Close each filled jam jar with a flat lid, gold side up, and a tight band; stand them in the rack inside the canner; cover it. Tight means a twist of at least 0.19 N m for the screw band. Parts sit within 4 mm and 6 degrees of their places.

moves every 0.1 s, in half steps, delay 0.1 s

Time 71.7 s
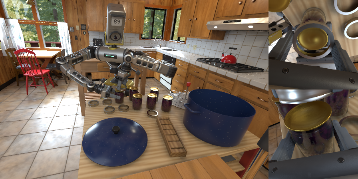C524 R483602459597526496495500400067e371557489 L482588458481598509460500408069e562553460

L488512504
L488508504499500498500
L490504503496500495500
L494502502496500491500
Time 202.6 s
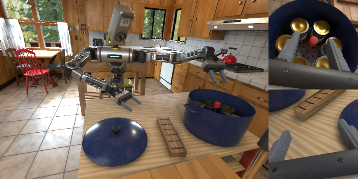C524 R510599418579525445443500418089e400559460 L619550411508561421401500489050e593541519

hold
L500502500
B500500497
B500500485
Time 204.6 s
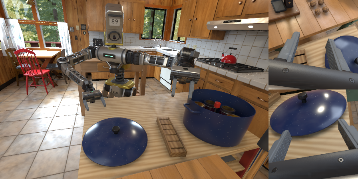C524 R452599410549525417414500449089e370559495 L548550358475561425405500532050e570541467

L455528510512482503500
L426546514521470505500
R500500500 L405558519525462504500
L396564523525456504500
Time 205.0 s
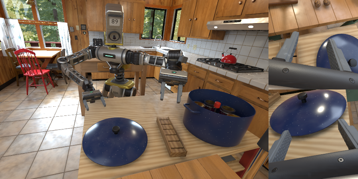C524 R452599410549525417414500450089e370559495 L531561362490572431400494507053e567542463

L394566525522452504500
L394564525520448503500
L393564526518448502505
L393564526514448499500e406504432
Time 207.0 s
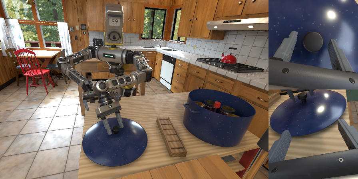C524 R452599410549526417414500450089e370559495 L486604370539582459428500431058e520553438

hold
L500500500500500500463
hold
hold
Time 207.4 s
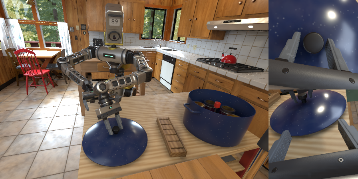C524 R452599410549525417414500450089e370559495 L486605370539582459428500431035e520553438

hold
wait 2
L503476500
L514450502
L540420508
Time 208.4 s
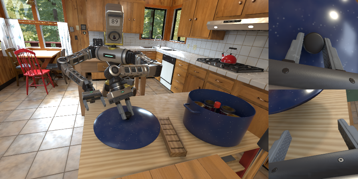C524 R452599410549525417414500449089e370559495 L504581374539582459427500431035e538544442

L597410521
L597412521
L600416522
L608432523
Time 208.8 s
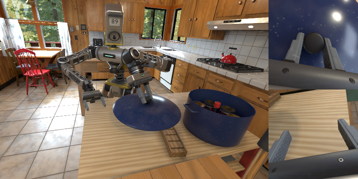C524 R452599410549525417414500449089e370559495 L529560379539582459427500431035e553538450

L618452526
L623472527
L626486527
L626492527
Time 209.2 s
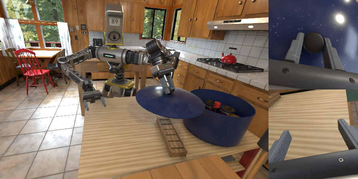C524 R452599410549526417414500449089e370559495 L553556384539582459427500431035e566539463

L627494529
L627496529
L627498529
L627496529
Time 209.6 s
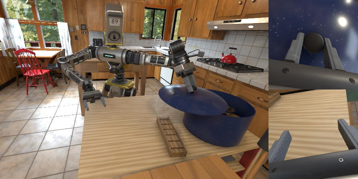C524 R452599410549526417414500449089e370559495 L581555390539582459427500431035e575541476

L627494529
L624496529
L618496526
L592496522
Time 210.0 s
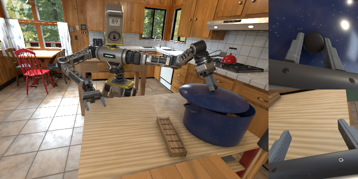C524 R452599410549526417414500449089e370559495 L609555396539583459427500431035e578542482

L562496514
L531494505
L508496501
hold
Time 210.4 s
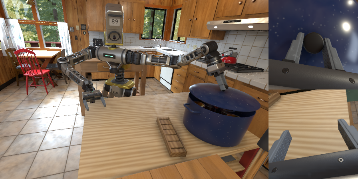C524 R452599410549526417414500450089e370559495 L618555398539582459428500431035e579542482

hold
hold
hold
L496512501
L496526501
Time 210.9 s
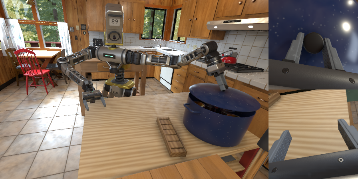C524 R452599410549526417414500450089e370559495 L617556398539582459428500431035e579542483

L500528503
L498524501
L498518501
L498512501
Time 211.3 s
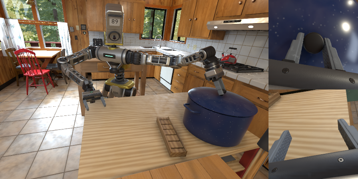C524 R452599410549526417414500450089e370559495 L617562398539582459428500431035e580543486

L498506501
hold
L500500500
hold
L500502500500500500523
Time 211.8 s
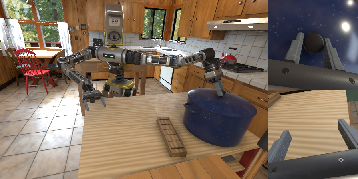C524 R452599410549525417414500450089e370559495 L617563398539582459428500431035e580543487

hold
hold
hold
L500498503
L495488506
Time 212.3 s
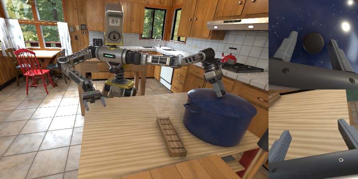C524 R452599410549525417414500450089e370559495 L617563398539582459428500431058e580543487

L488474514
L479458522
L471448531
L456442544
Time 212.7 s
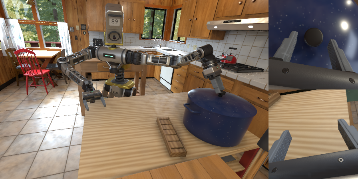C524 R452599410549525417414500450089e370559495 L613556402539582459428500431058e581543489

L447438556
L443438561e506504515
L445442557e501506504
L458456545
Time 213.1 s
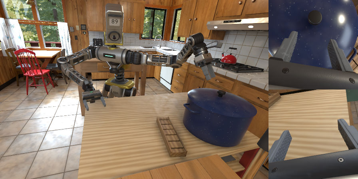C524 R452599410549525417414500450089e370559495 L602543414540582458427500431058e582544493

L473472527
L487488512
hold
L500500500
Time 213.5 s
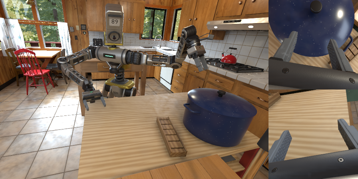C524 R452599410549525417414500450089e370559495 L597538419539582459428500431058e582544492

hold
hold
hold
hold
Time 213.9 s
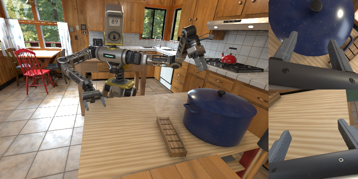C524 R452599410549525417414500450089e370559495 L597538419539582459428500431058e582543492

hold
hold
hold
hold
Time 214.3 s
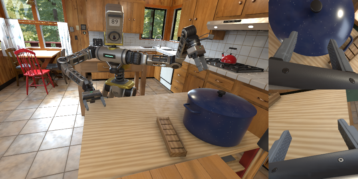C524 R452599410549525417414500450089e370559495 L597538419539582459428500431058e582543492

done
